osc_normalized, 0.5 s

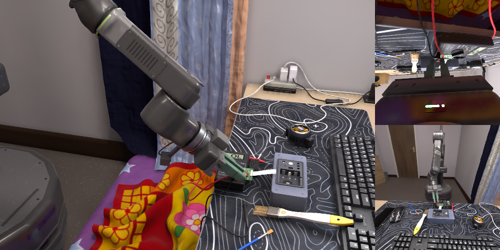R 842 13 503, 69 23 -69, -30 95 1, 13. Camera 922 -655 1021, -25 82 -51, 96 28 -1

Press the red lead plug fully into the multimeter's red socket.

[-0.006, -0.002, 0.073, 0.000, 0.000, 0.000, 0.77]
